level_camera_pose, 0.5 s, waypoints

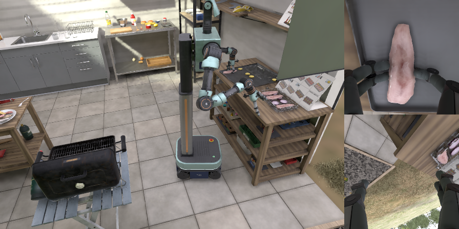R 589 909 1316, 57 82 -2, 49 -32 81, 126, tips 0 -75 146, 12 74 147, -12 74 147. L 582 1064 2227, 0 100 0, 28 0 -96, 41, tips 0 29 130, 12 -28 131, -12 -29 131. Base. Camera 1870, -3 58 81, 100 6 0
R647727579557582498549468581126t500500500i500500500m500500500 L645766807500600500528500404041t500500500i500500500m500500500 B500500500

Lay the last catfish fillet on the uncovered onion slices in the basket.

L649751800500600500529500404025t500495498i500504499m500505498
